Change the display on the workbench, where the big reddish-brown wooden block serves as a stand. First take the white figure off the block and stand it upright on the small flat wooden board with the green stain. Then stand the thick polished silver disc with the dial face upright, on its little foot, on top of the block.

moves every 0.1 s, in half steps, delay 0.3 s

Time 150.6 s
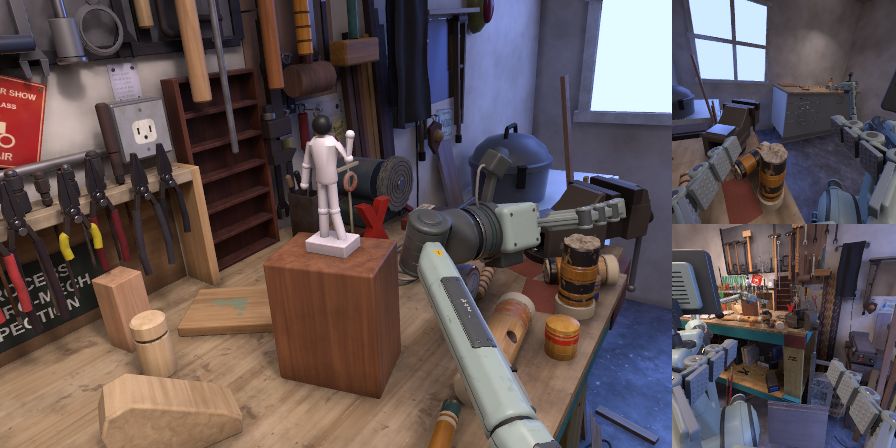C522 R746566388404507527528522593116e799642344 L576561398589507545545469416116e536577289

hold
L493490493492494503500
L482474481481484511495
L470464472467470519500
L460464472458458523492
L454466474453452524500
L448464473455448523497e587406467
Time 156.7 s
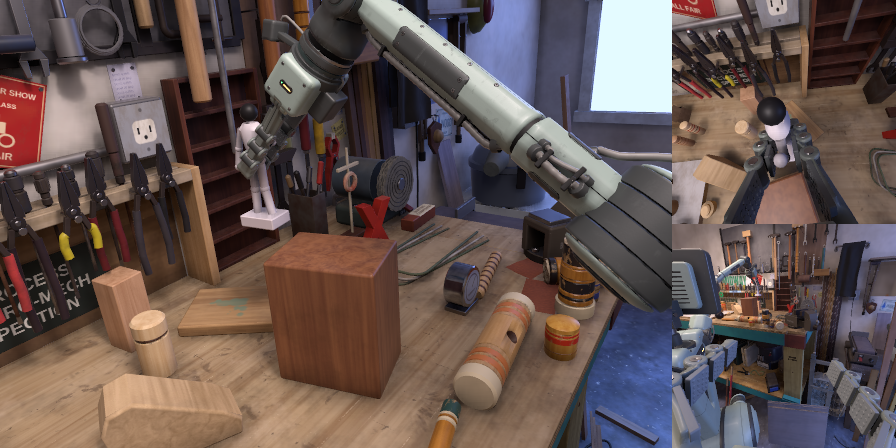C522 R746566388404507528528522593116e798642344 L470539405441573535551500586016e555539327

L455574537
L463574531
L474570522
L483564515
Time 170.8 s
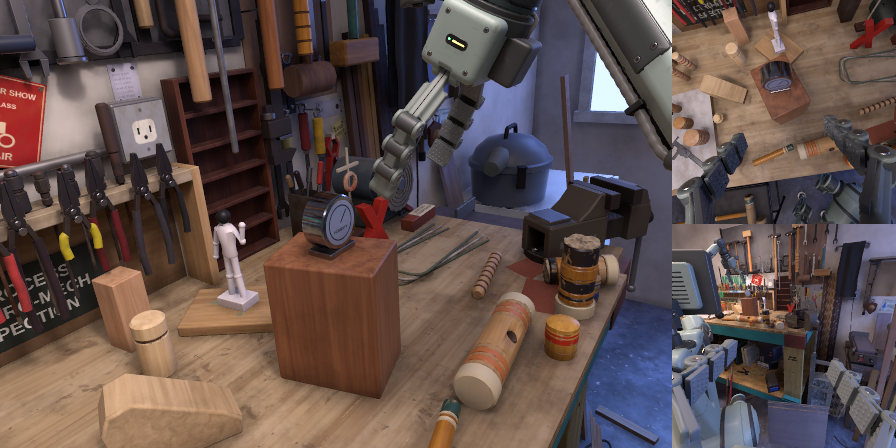C522 R746566388404507527528522593116e799642344 L518534364463588529560499580103e558541290

hold
hold
hold
hold
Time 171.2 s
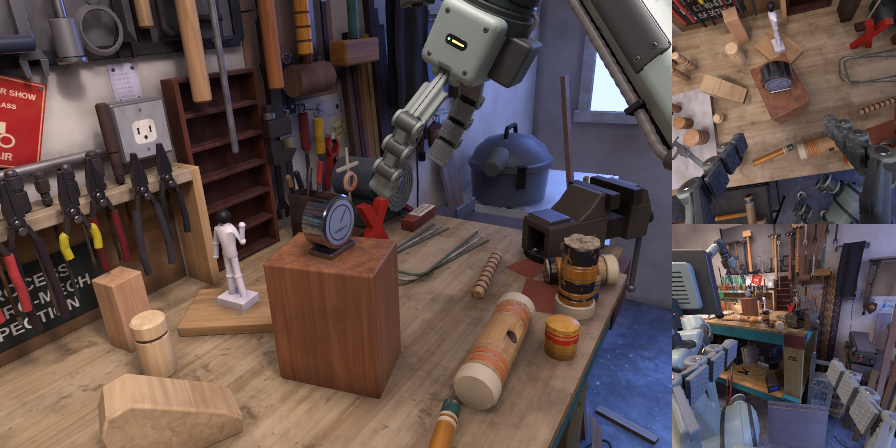C522 R746566388404507527528522593116e799642344 L518534364463588528560499580103e558541290

hold
hold
hold
hold
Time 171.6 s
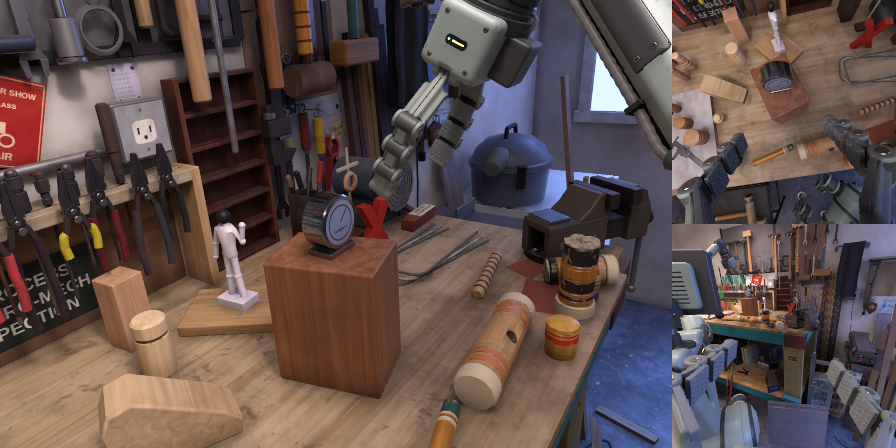C522 R746566388404507527528522593116e799642344 L518534364463588528560499580103e558541290

done
